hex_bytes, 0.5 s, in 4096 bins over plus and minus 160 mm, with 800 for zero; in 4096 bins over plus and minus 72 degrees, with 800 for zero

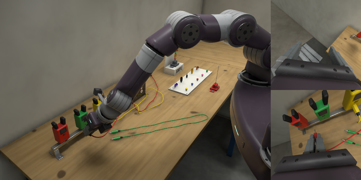R -183 522 626, -57 77 28, 67 24 71, 10. L 28 390 158, -85 53 1, 1 0 100, 94. Base. Camera 622, -1 49 87, 100 2 0

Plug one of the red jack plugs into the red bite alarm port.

71B60D9468767D17AEFEB800800800800800800000800800800
